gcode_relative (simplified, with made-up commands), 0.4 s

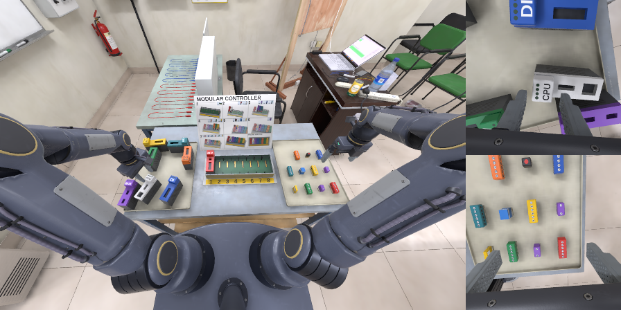R 400 -465 180, 0 0 -100, 0 -100 0, 110. L 385 366 125, 0 1 -100, -92 39 0, 42. Base. Head -2 54. Camera 45 -3 730, 58 -2 -81, -4 -100 0

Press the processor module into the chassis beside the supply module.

T1 G91 G1 X0.0 Y-0.1 Z0.0
T2 G91 G1 X0.3 Y-1.7 Z-28.7
